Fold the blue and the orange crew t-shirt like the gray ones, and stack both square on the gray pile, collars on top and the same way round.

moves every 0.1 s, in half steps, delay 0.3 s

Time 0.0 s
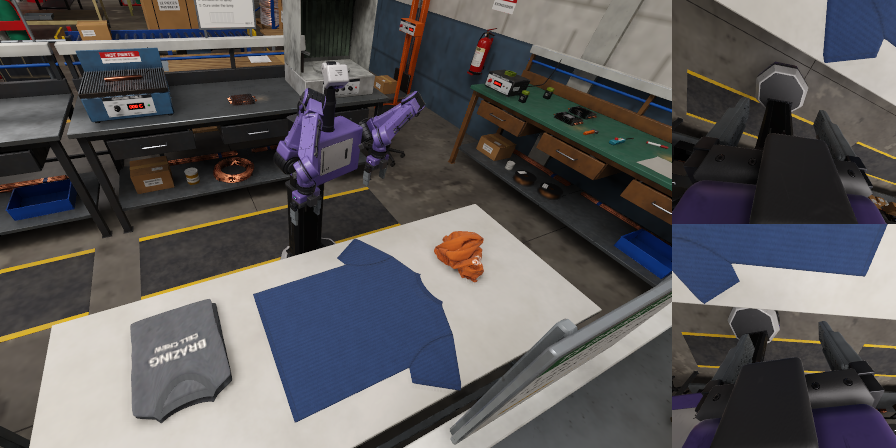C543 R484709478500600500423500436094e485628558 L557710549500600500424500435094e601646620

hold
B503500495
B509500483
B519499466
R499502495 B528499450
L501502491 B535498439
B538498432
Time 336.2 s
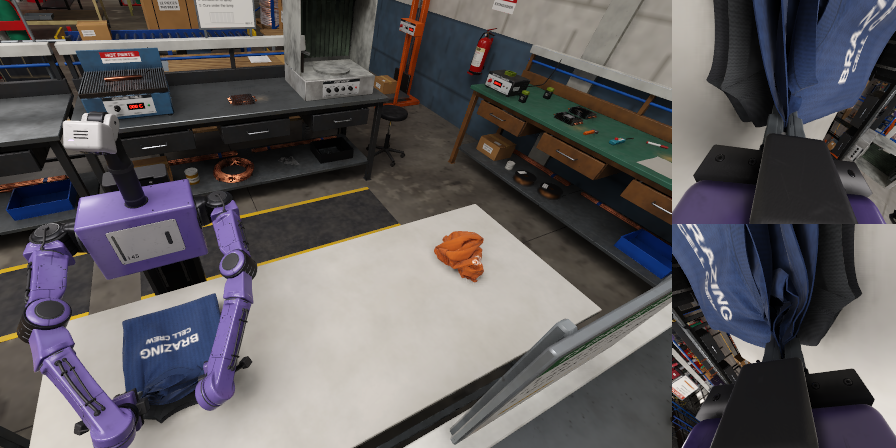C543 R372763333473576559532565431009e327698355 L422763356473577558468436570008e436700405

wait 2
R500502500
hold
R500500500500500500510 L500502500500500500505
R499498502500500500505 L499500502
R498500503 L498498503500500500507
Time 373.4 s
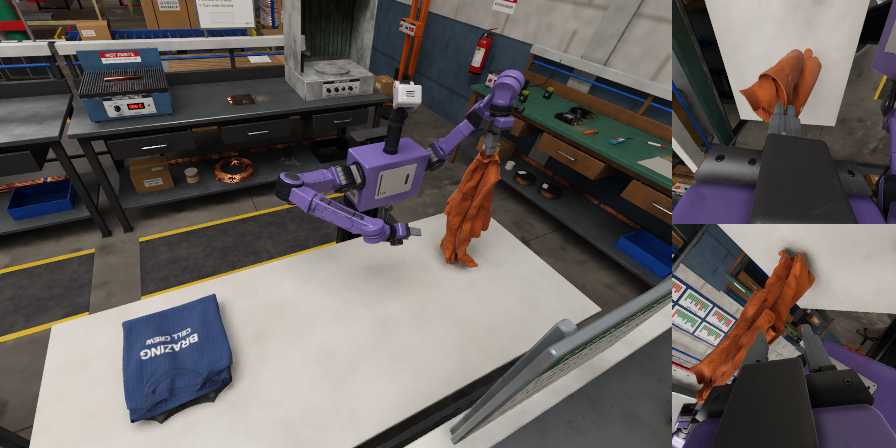C543 R588710463581541541443572540050e469673477 L641636490507599486479515597003e658631563

R513498506546508498500 L499496502496490500500
R514500508546508498500 L500496500497490501500
R514500508546508498500 L500496500497490501500
R515500507546510498500 L500496500497490501500
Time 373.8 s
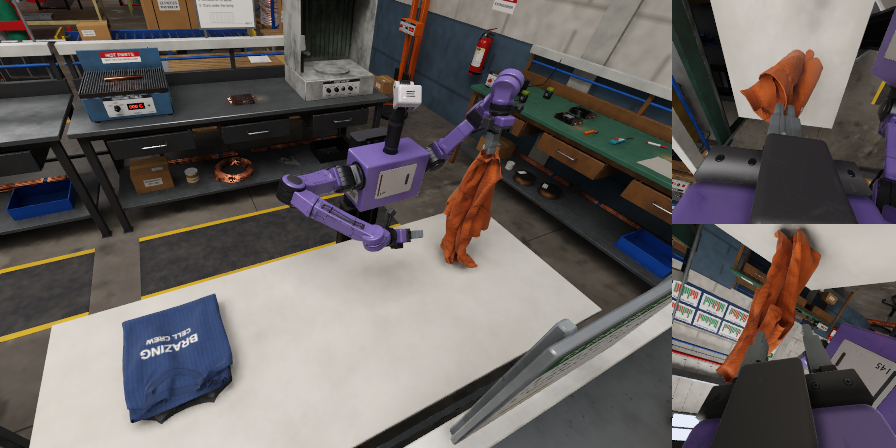C543 R590710464584529547446560560050e471675475 L641635490507599485474517595003e658631563

R515500507548510499500 L500496500497490501500
R513500506548508499500 L500496500497490501500
R512500507548508499500 L500496500497490501500
R513500506546508498500 L500496500496490500500
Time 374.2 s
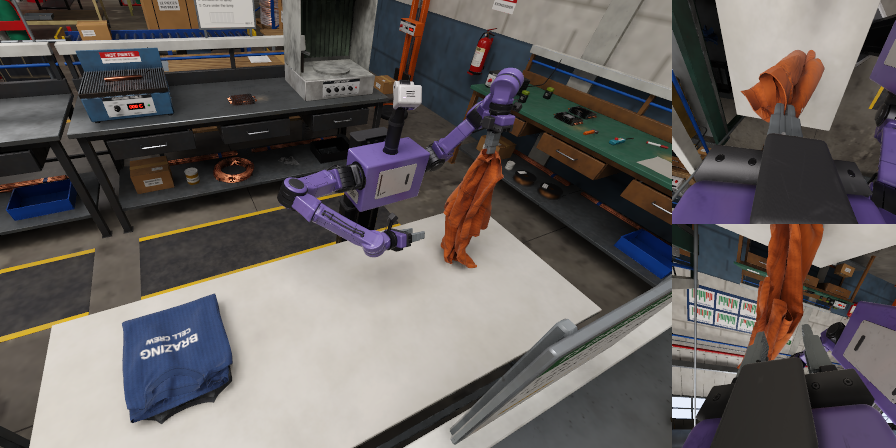C543 R592710465586515548450541576050e472677473 L641635490508598483468518593003e658631563

R515500507545508499500 L500496500496490500500
R515498507545508499500 L499496502496492500500
R512498507540508499500 L499496502497492501500
R509500505532506498500
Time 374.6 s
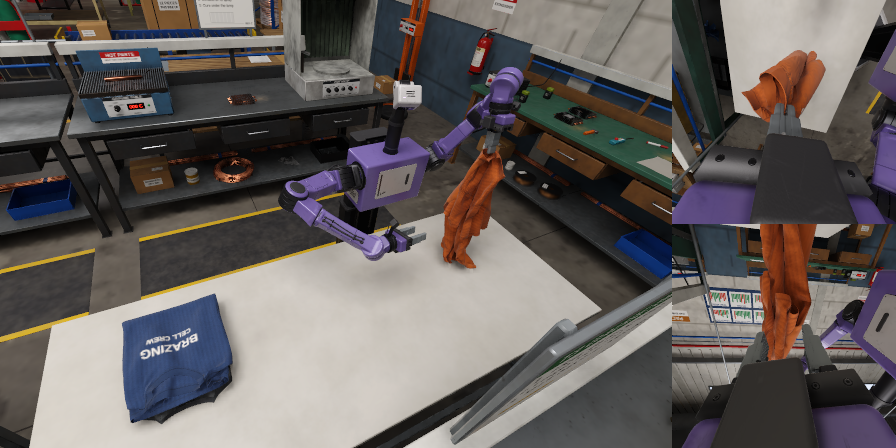C543 R594710466588504547453523585050e473679472 L641634490508598482464519591003e658631563

R505500503520504498500
hold
L500498500500498500500
hold
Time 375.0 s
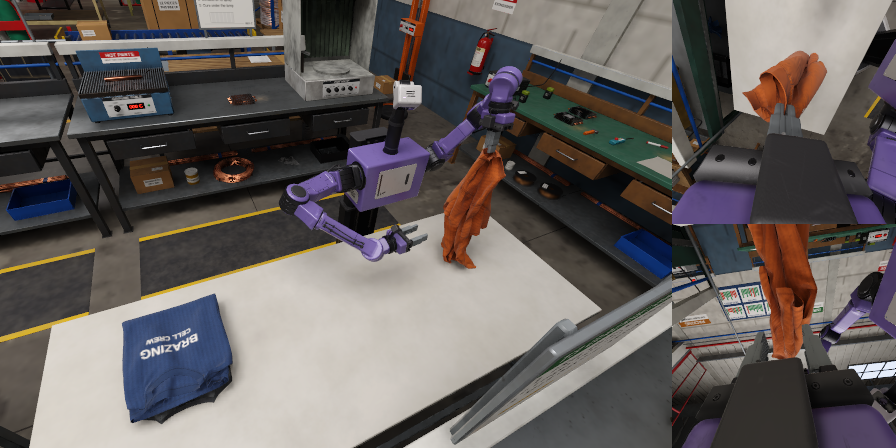C543 R596710467590493543457504590050e474682470 L641634490509598481460521589003e659631563

hold
hold
hold
hold
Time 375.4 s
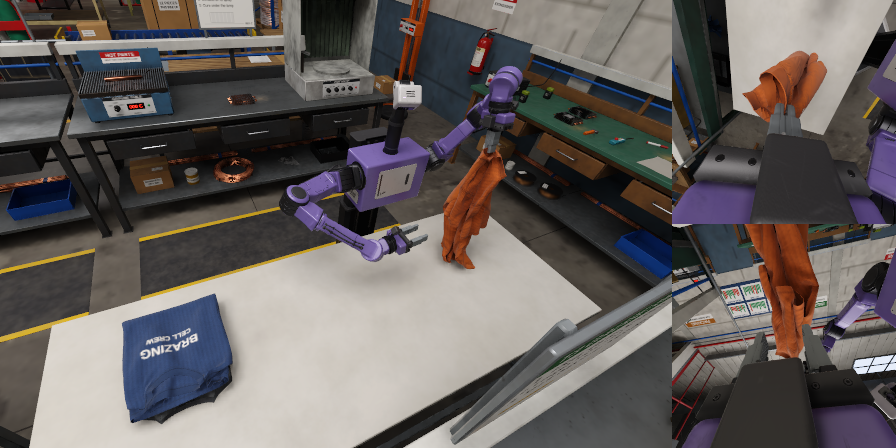C543 R596710467590491542458501591050e474682470 L641634490509598481459521589003e659631563

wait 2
R509496505501500498500
R518492509502500497500
R533488515504500493500
R544484520506500490497 L502500501
R551480524507500488500
R555478524507500485500
R557478525507500485500
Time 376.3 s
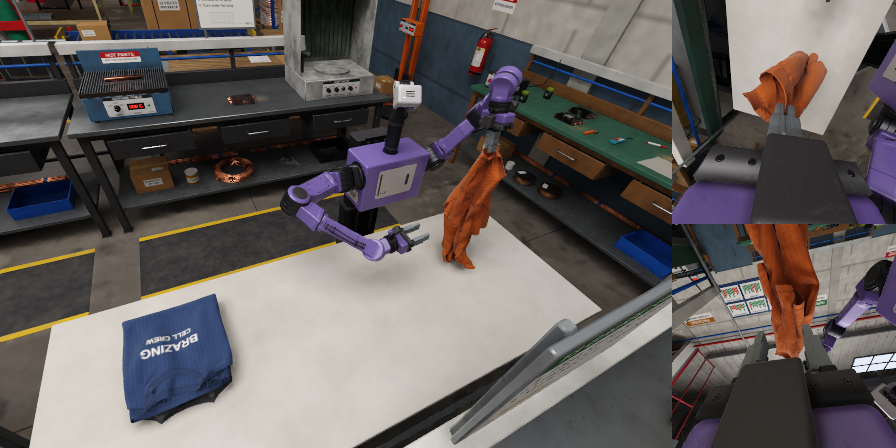C543 R599709468590489542458500591050e476682469 L641633490509598481459521589003e658631563

R557478525507500485500
R556478527507502485500
R556478527507502485497
R556478527507502485500
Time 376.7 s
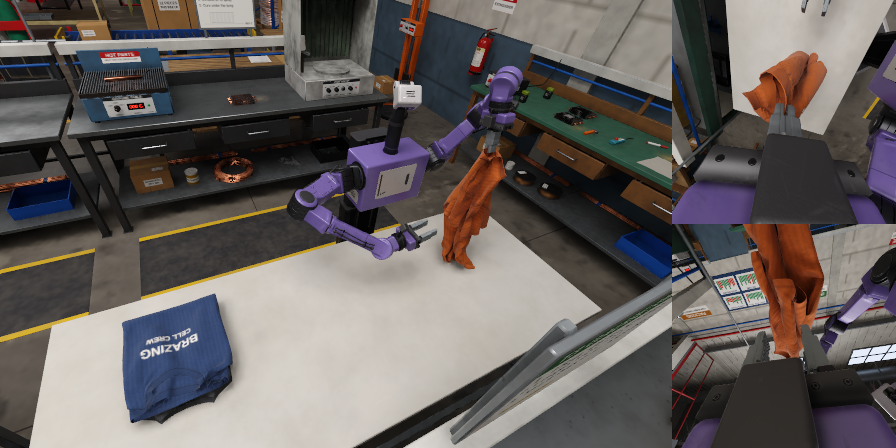C543 R607706472589482542457500591047e482683464 L641634490509598481459521589003e659631563

R556478527506500487500
R554478526506500490500
R554478526504500493500
R556478527503500495500
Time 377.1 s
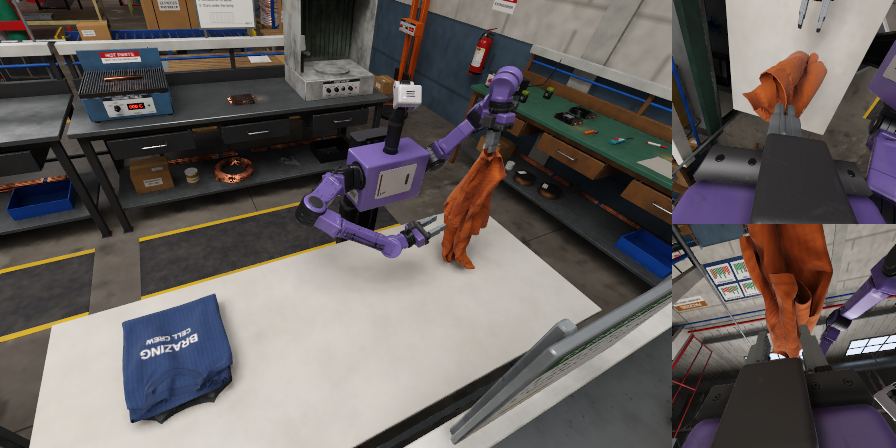C543 R616702476587473541458500591044e490685460 L641634490509598481459521589003e659631563

R556478527
R556478527502500497500
R554480526502500497500
R548484522
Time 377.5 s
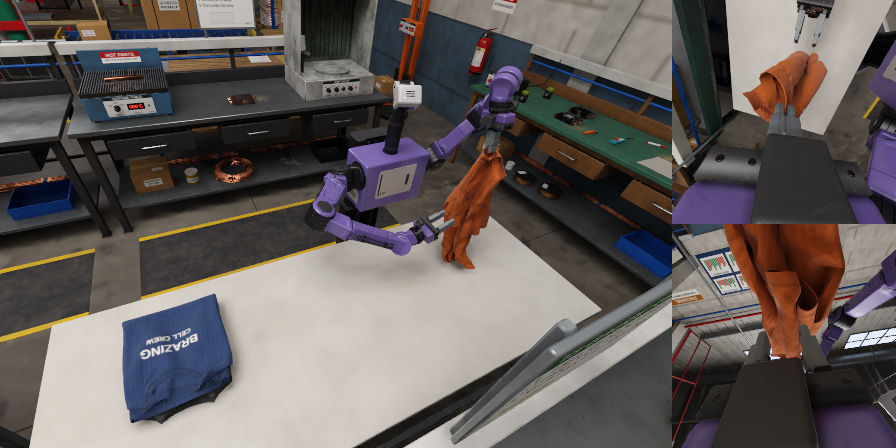C543 R624699480586468540458500591044e498687457 L641634490509598481459521589003e659631563

R538486518
R523490512501502498500
R512494507
hold
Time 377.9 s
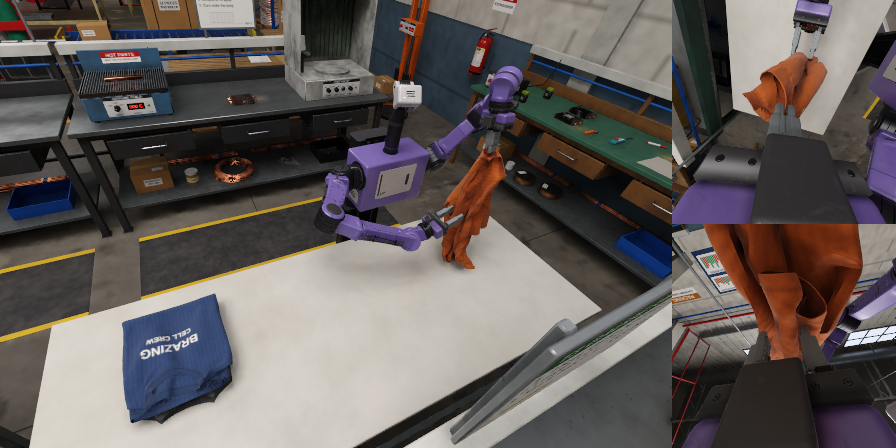C543 R633696484585466540457500590044e506688455 L641634490509598481459521589003e659631563

hold
hold
hold
R500500500
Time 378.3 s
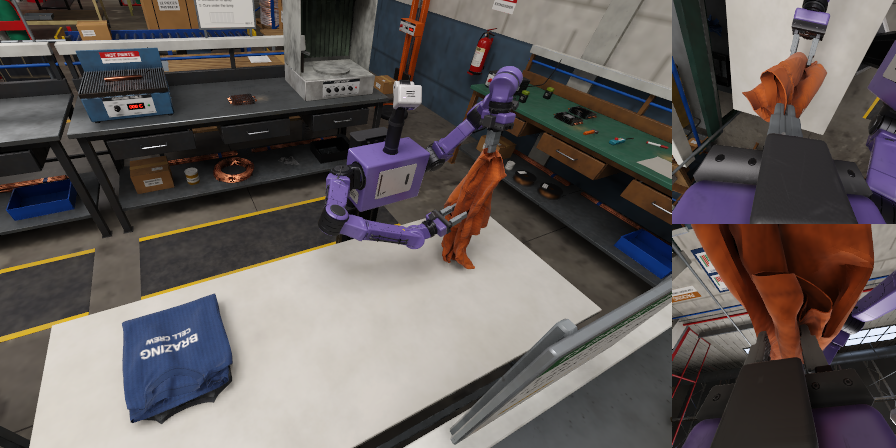C543 R636695485585466539458500591044e509689455 L641634490509598481459521589003e659631563

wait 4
R501500503500500500494
R501500503500500500486
hold
R501498503500500500493
R501498503
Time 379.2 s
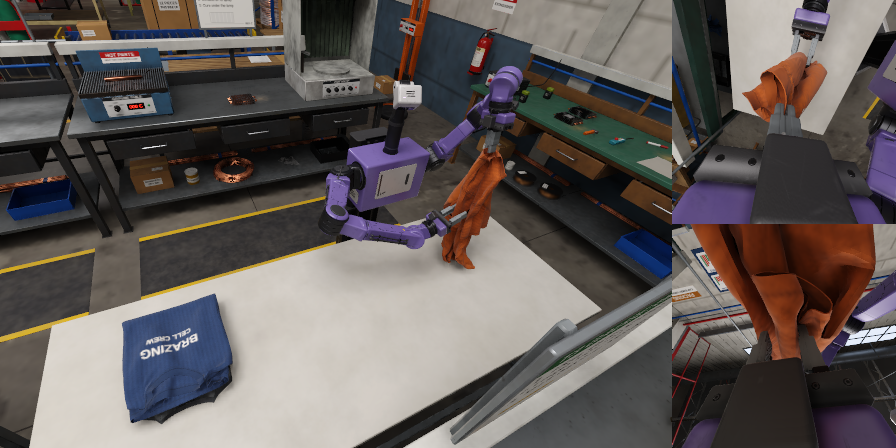C543 R636695485585466539458500591030e509689454 L641634490509598481459521589003e659631563

R501498505500500500493
hold
R501498505500500500492
R501498503500500500492
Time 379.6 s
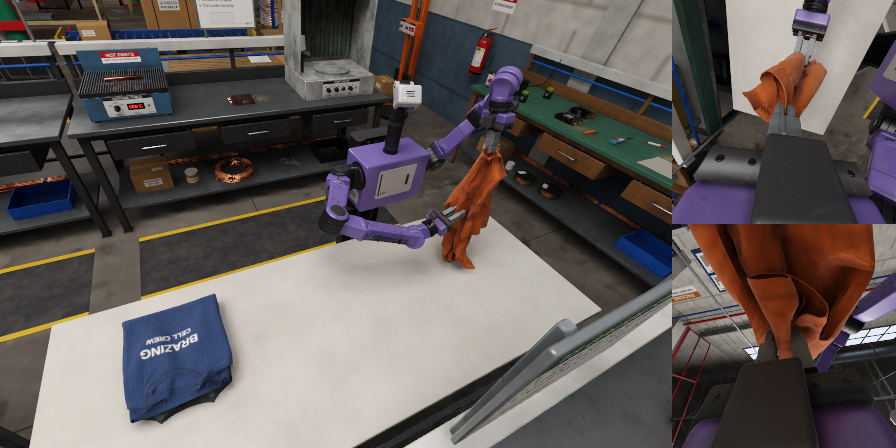C543 R636695486585466539458500591016e509689454 L641634490509598481459521589003e659631563

R501498503
hold
hold
hold
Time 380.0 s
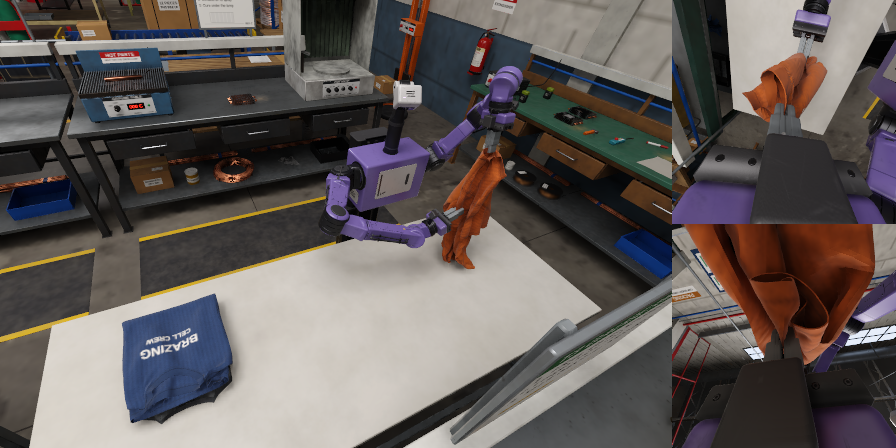C543 R636695486585466539458500591007e510689454 L641634490509598481459521589003e659631563

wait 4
R489494495497500505500 L505504503
R474486489494500510500 L512508507502500501500
R456474480491500518500 L522516511503500502500
R440466475488500523500 L528522515
R433458471488500528500 L532528517506500501500
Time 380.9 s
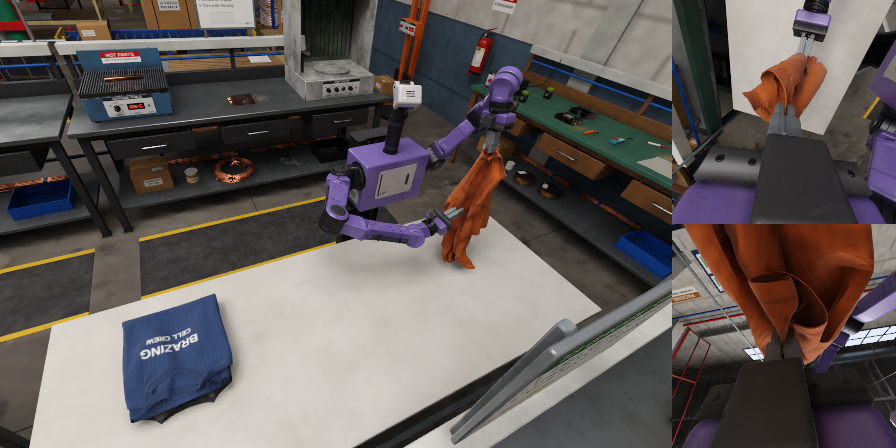C543 R636694486586467539458500591007e509688455 L641634490509598481459521589003e659631563

R431454472486500531500 L535530516506500501500
R435450472486500531500 L533532515508500502500
R438450474486500531500 L531534514508500502500
R445450476486498531500 L527534514
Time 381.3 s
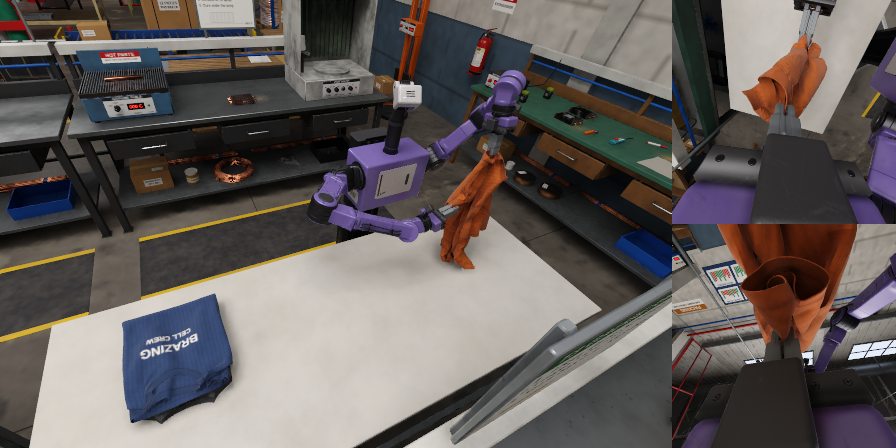C543 R627689482589480541458500591007e499679458 L646637492508598483459519589003e663633565

R450448479485498533500 L523534512505498503500
R453446481485500533500 L522534511505498503500
R454446484485500533500 L522536511505498503500
R456446485485500533500 L520538510506500501500
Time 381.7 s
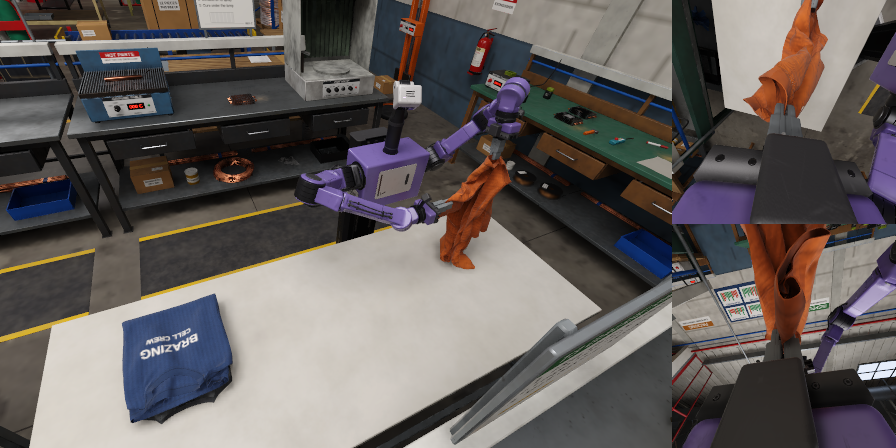C543 R617681478591500542458500591007e486663470 L651643495507599487459515590003e669636568

R457444486485500533500 L518538509
R460442485485500533500e491448560 L516538508506500501500
R463442487485502533500e495458551 L516538508
R469444490485502533500e501466540 L515538507505500503500
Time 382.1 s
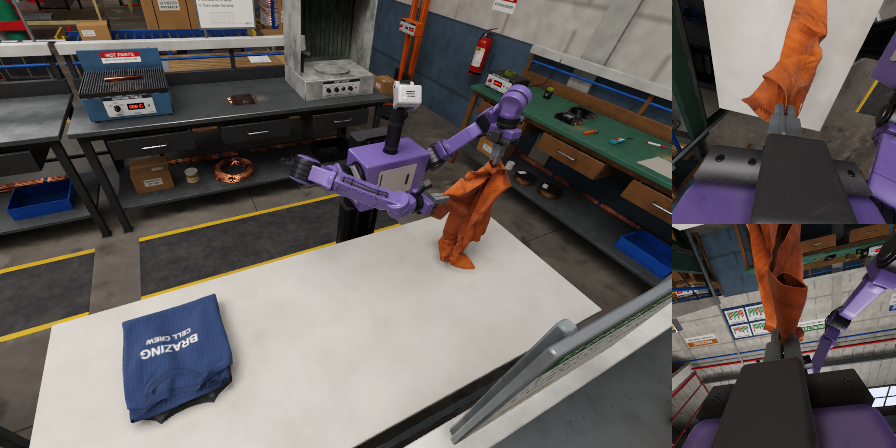C543 R610674475589516542458500591007e483654478 L653648496505599489458512590003e673638569

R474442493485502533500e509468531 L510538506505500503500
R483442497485500533500e520468524 L507538504
R489442498485500533500e529468518 L503540502505500503500
R495440501485500533500e538466514 L500540500
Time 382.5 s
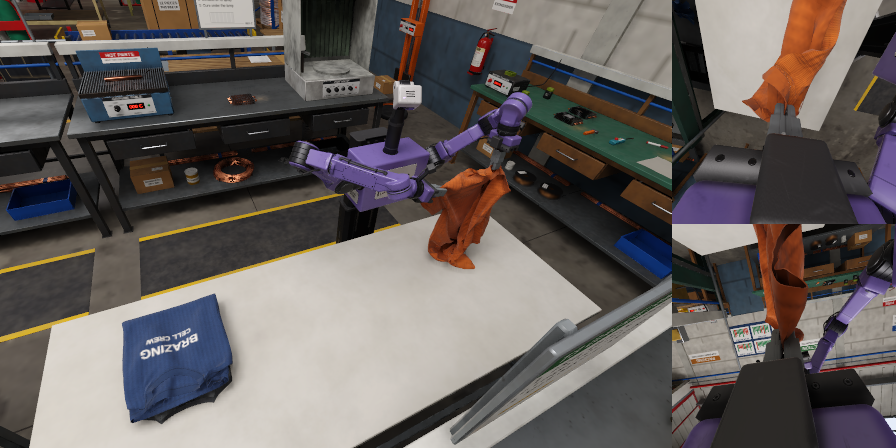C543 R605665474585534539458501591007e482647486 L656654497504600492458509590003e677641570

R499440502485500533500e543468510 L497542498506500501500
R499440502486500531500e549468509 L494540499506500501500
R501440503486500531500e555466513 L492540498
R501438503486500531500e561462519 L489540495505500503500
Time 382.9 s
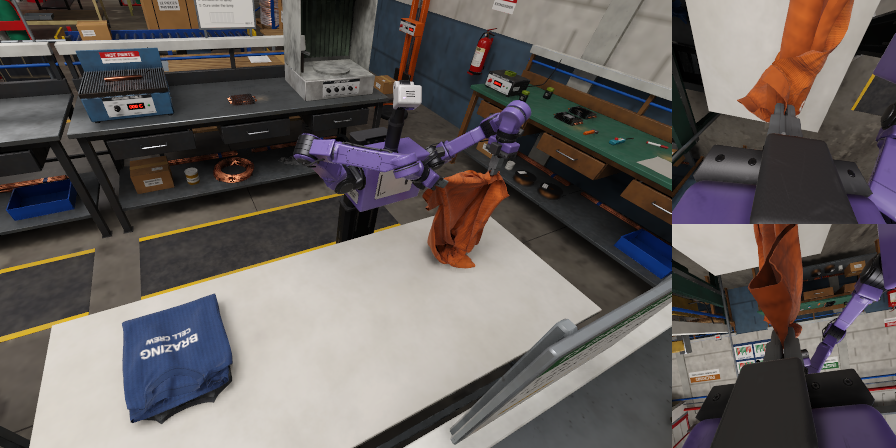C543 R603656473578552536458501591007e485642490 L656660497503600494458507591003e680645570

R502438504486500531500e569460521 L485542493
R502438504486500531500e575462522 L484542492505500503500
R504440505486500531500e580466523 L482542491
R505446503488502528500e575474520 L482536491504500500500
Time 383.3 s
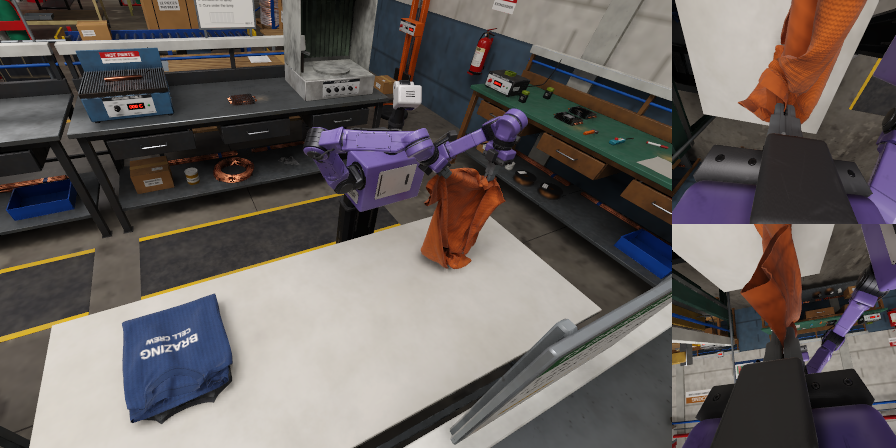C543 R603646474568567531458500591007e493636492 L655667497502600497458504591003e683648569

R503456502489502522500 L485530493503500502517
R502472501492500514500 L490520497
R499484502 L496512500502500501518
L500504500
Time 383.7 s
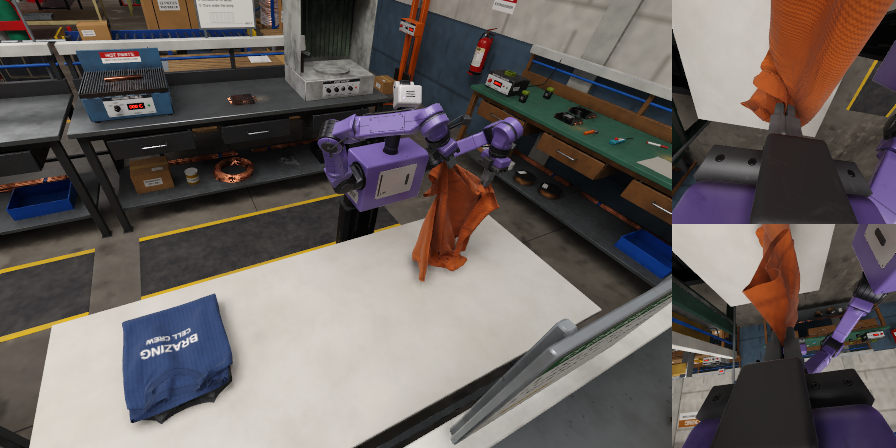C543 R604638474556579526458500591007e505631495 L652673495501600499458502591005e684651566

L502500501500500500515
hold
L503500502
hold
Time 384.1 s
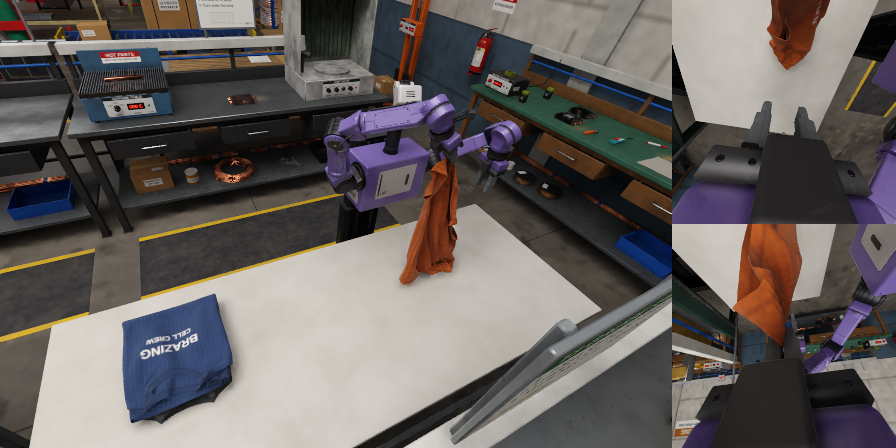C543 R604635474552582524458501591007e510629496 L652675495500600500458500591049e685652565

hold
hold
hold
hold
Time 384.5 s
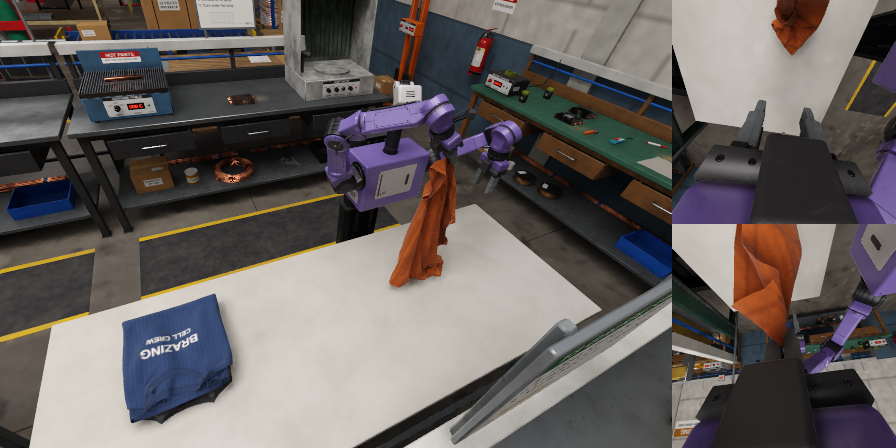C543 R604635474552582524458501591007e510629496 L652675495500600499458501591050e685652566

hold
R500498500
hold
hold
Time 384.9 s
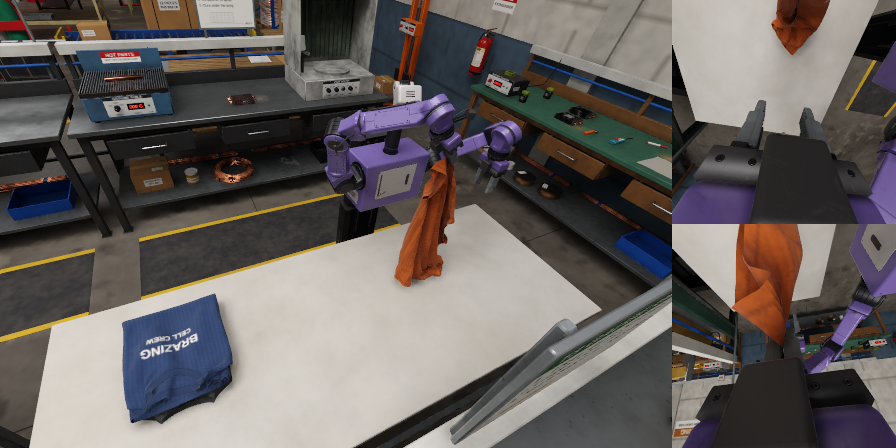C543 R604635474552582524458501591007e510629496 L652675495500600500458501591050e685652566

hold
hold
hold
hold
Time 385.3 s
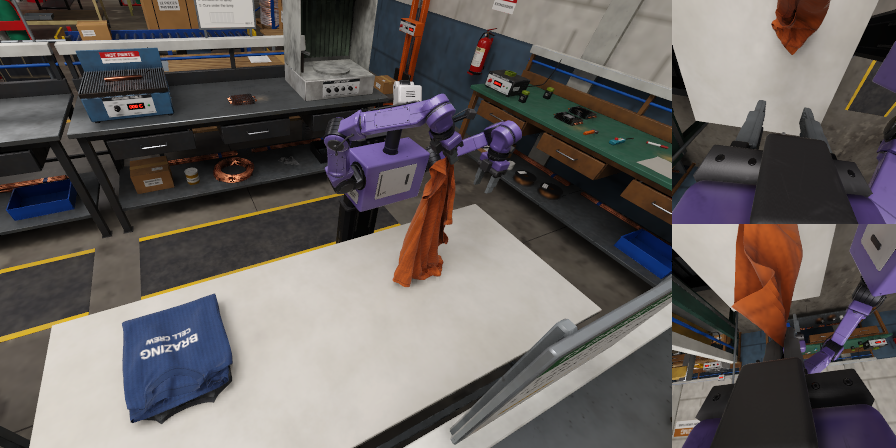C543 R604635474552582524458501591007e510629496 L652675495500600499458501591050e685652566

hold
hold
hold
hold
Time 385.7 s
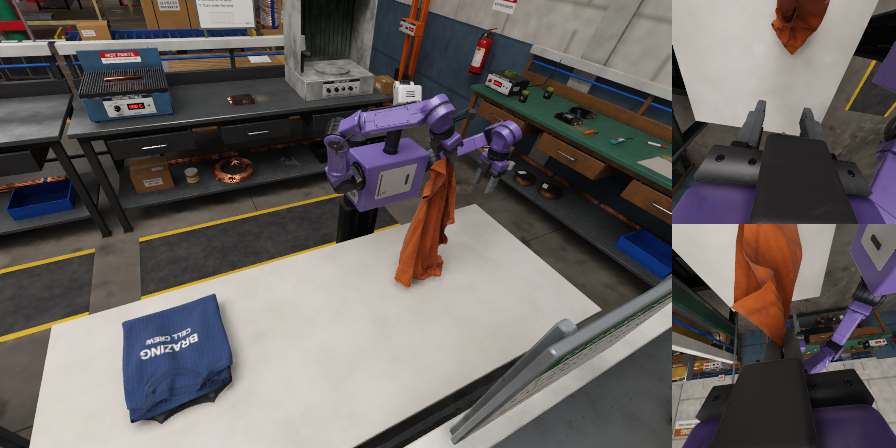C543 R604635474552582524458501591007e510629496 L652675495500600500458501591050e685652566

hold
hold
hold
hold
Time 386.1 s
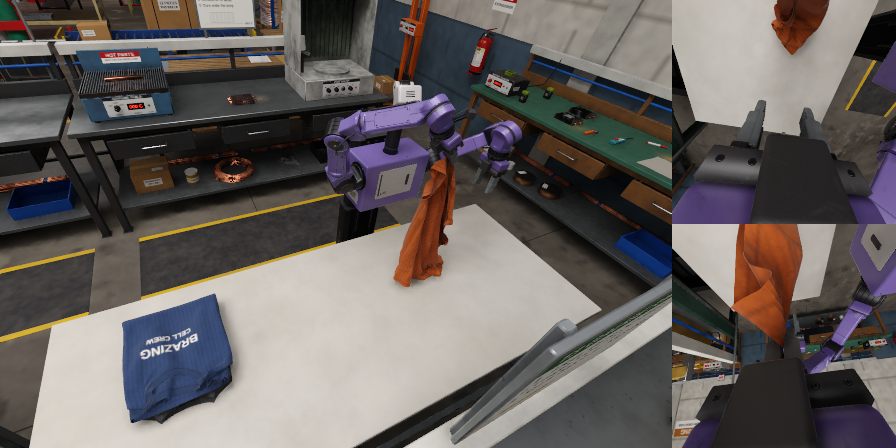C543 R604635474552582524458501591007e510629496 L652675495500600500458501591050e685652566

hold
hold
B496500500
B489500500
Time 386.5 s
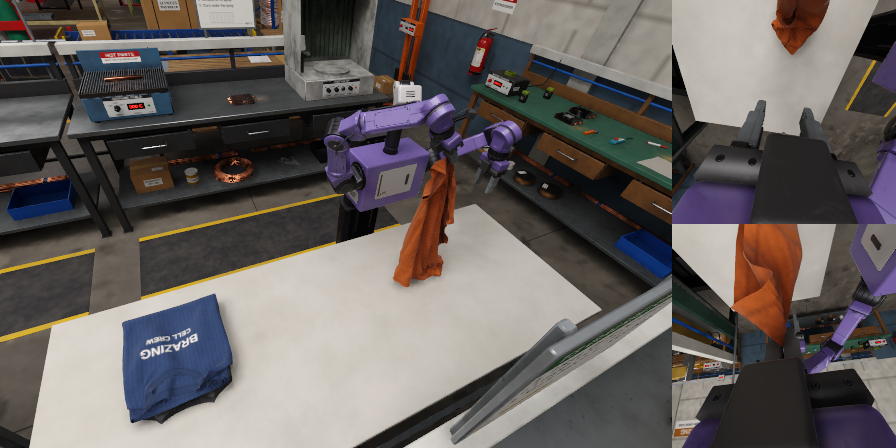C543 R604635474552582524458501591007e510629496 L652675495500600500458501591050e685652566

B479500499
B469500499
B459500498
B451500498
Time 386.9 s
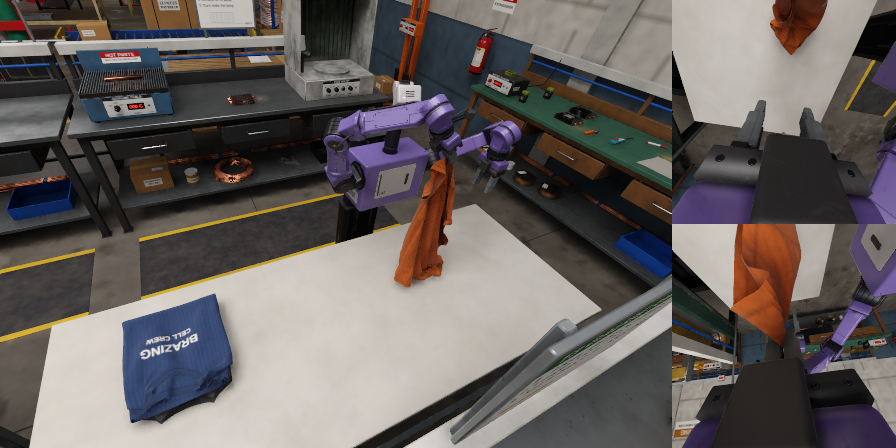C543 R603635476552582524458500591007e509629498 L651675497500600500458500591050e684652567

B444500498
B438500498
B433500498
B430500497
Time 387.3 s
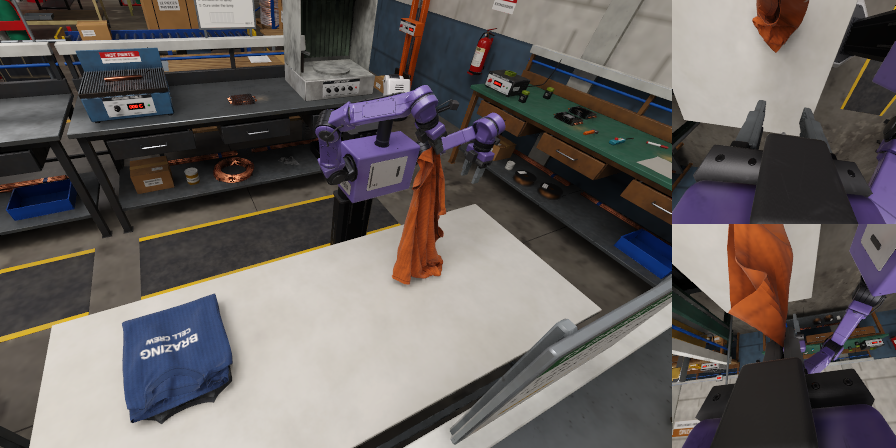C543 R595635492553582524458501591007e502629512 L643675513500600500459500591050e677652581

B429500497
B428500497
B429500497
B432500497
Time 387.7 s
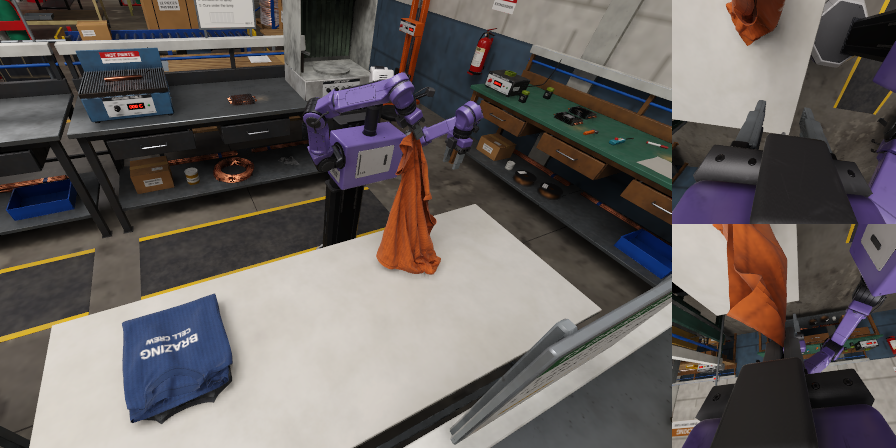C543 R582635517553582523459501591007e490629537 L630675538500600500459500591050e665652605

B436500497
L501500498 B441500498
B447500498
B454500498
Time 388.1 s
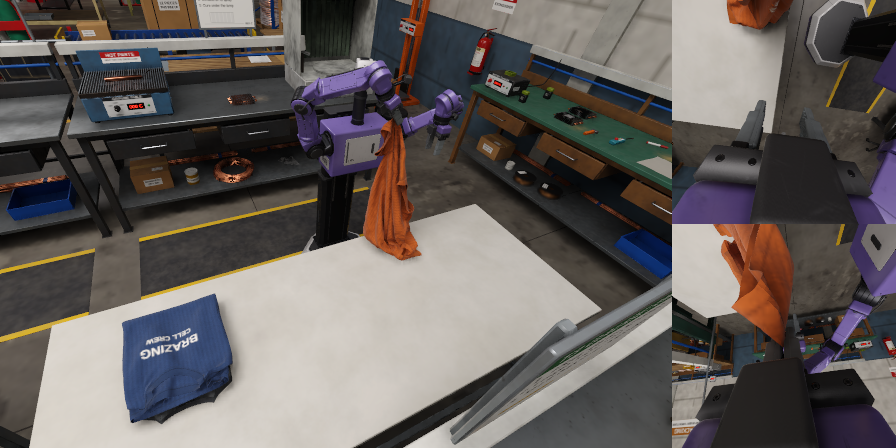C543 R568635544553582523459501591007e476629564 L617675564500600499460501592050e653652631

B463500499
B472500499
R503502495502500501500 B482500499
hold
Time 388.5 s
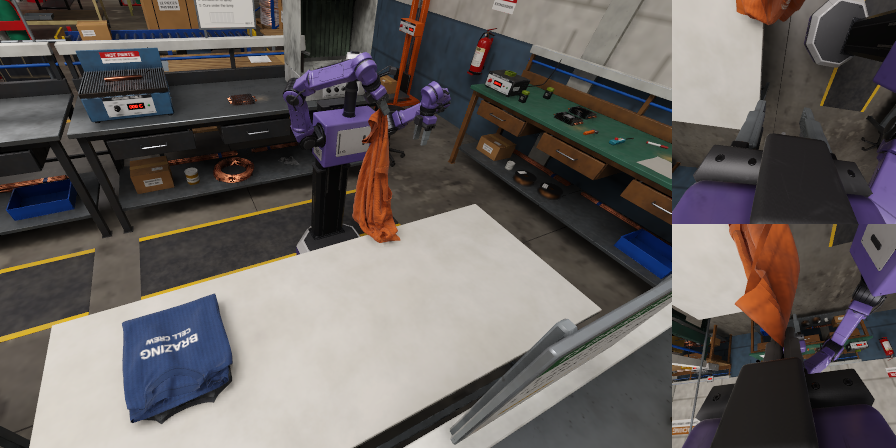C543 R559635563553582522460501592007e466629585 L607675583500600499461501592050e643652650

hold
R502502492
hold
hold
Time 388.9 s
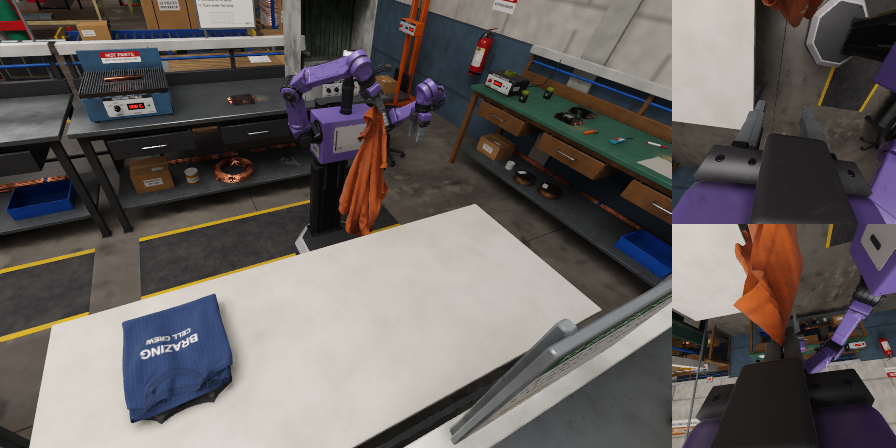C543 R555635569553582522460501592007e463629593 L604674589500600499461501592050e639652658

hold
hold
hold
hold
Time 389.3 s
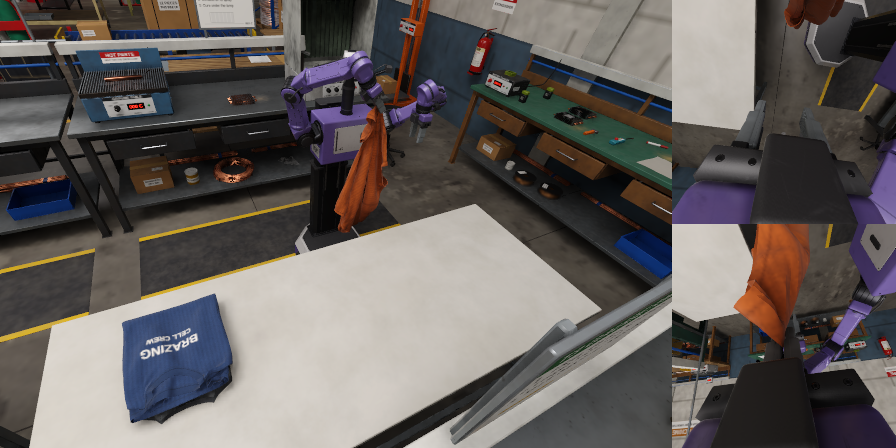C543 R556635568553582523460500592007e463629593 L605675588500600500461500592050e640652657

hold
hold
hold
hold
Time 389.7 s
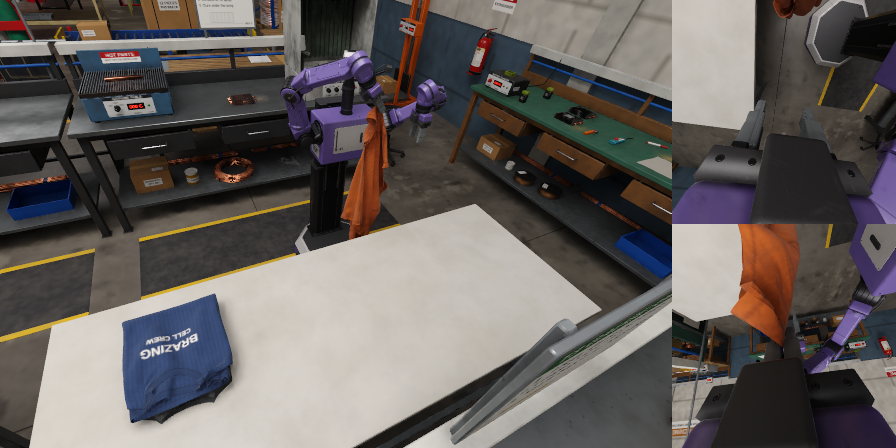C543 R556635568553582523460500592007e463629593 L605675588500600500461500592050e640652658

hold
hold
hold
hold
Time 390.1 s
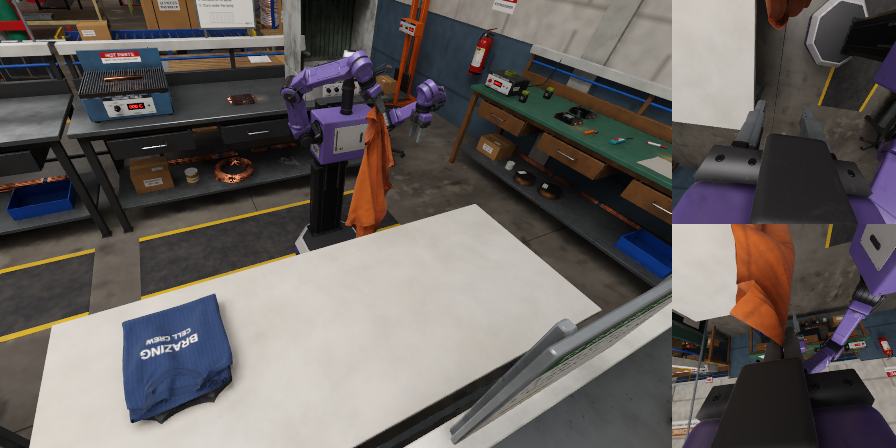C543 R556635568553582523460500592007e463629593 L605675588500600499461501592050e640652658

hold
hold
hold
hold
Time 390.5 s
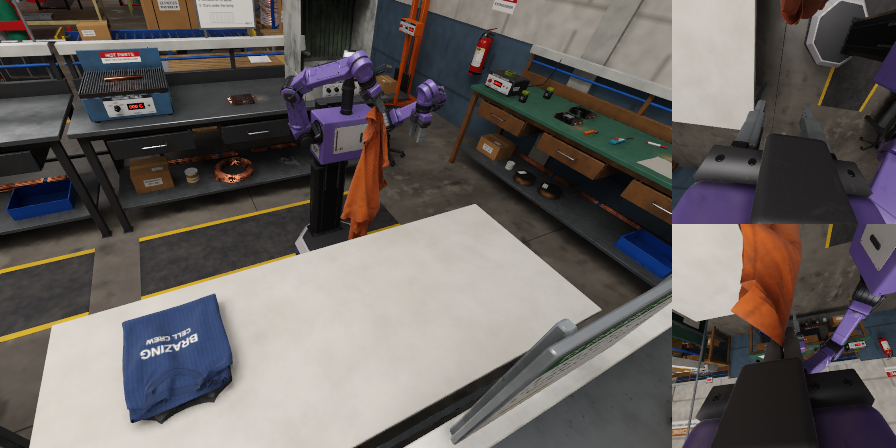C543 R556635568553582523460500592007e463629593 L605675588500600499461501592050e640652658

hold
hold
hold
hold
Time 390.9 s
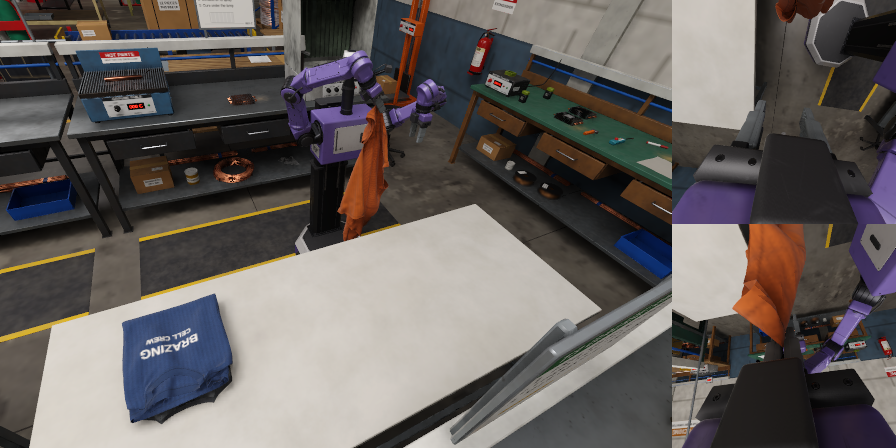C543 R556635568553582523460500592007e463629593 L605675588500600500461501592050e640652658

hold
hold
hold
hold
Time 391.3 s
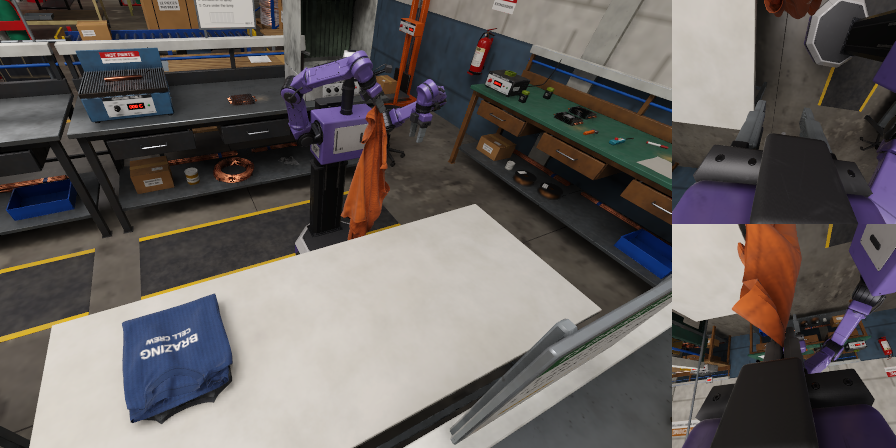C543 R556635568553582523460500592007e463629593 L605675588500600500461501592050e640652658

hold
hold
hold
hold
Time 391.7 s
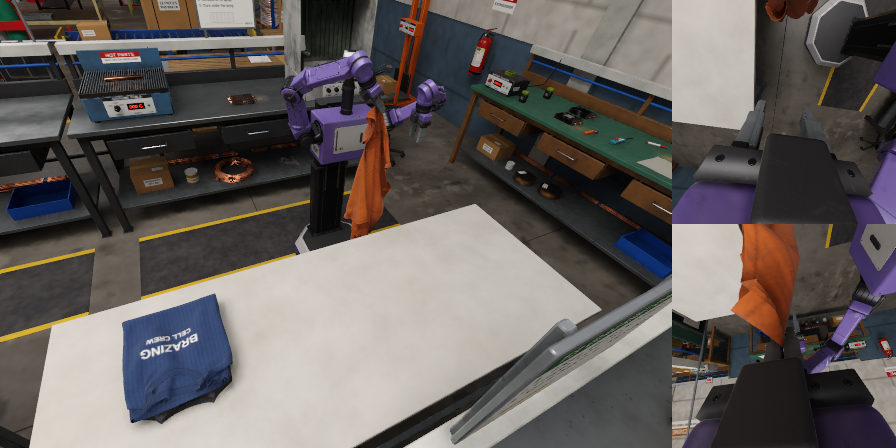C543 R556635568553582523460500592007e463629593 L605675588500600500461501592050e640652658

hold
hold
hold
hold
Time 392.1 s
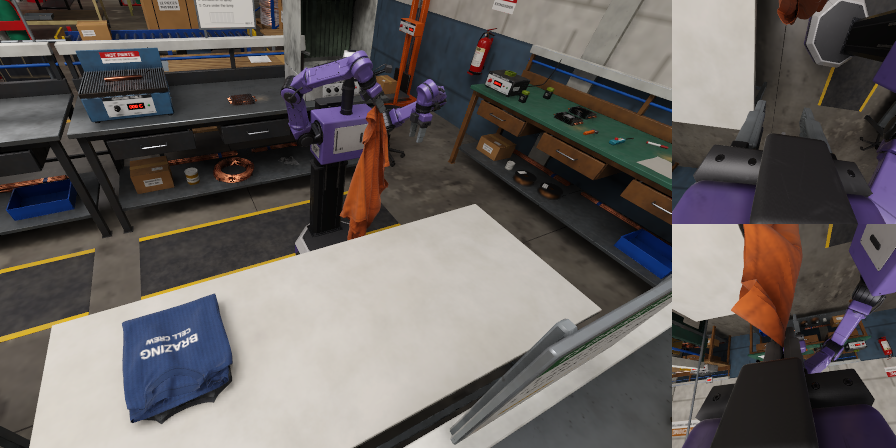C543 R556635568553582523460500592007e463629593 L605675588500600500461501592050e640652658

hold
hold
hold
hold
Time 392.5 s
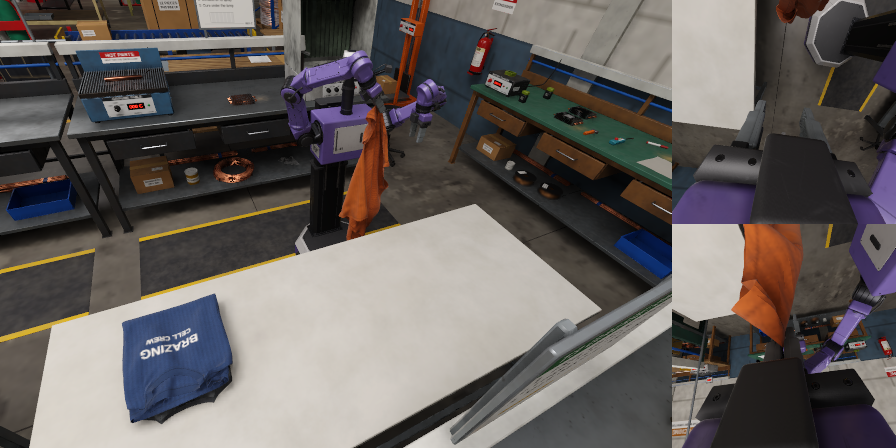C543 R556635568553582523460500592007e463629593 L605675588500600500461501592050e640652658

hold
hold
hold
hold
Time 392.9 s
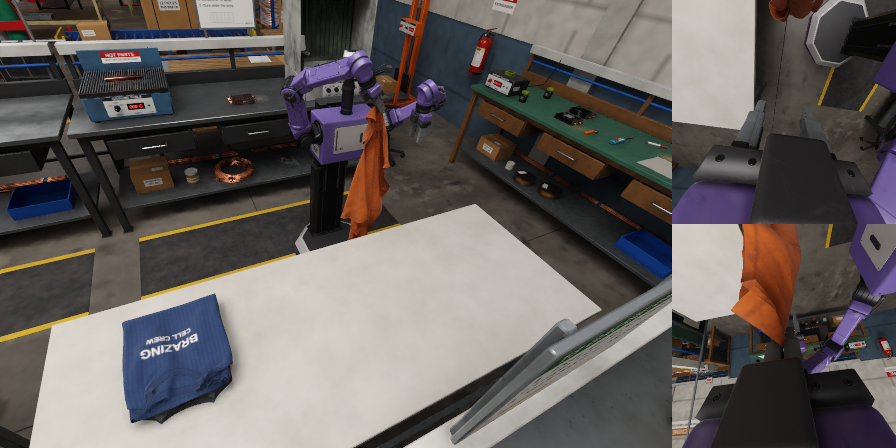C543 R556635568553582523460500592007e463629593 L605675588500600500461501592050e640652658

hold
hold
hold
hold
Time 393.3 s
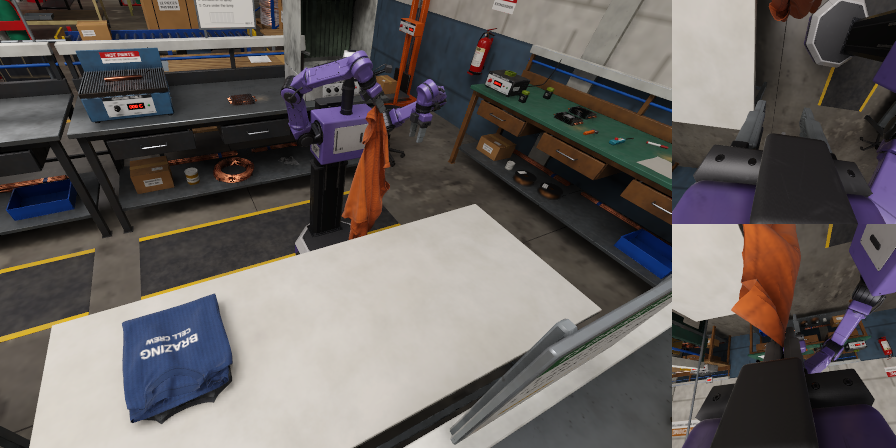C543 R556635568553582523460500592007e463629593 L605675588500600500461501592050e640652658

hold
hold
hold
hold
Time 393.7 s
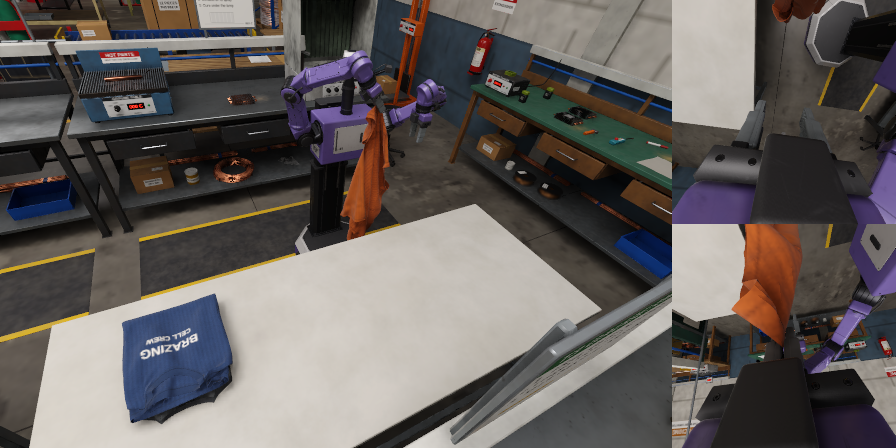C543 R556635568553582523460500592007e463629593 L605675588500600500461501592050e640652658

hold
hold
hold
hold
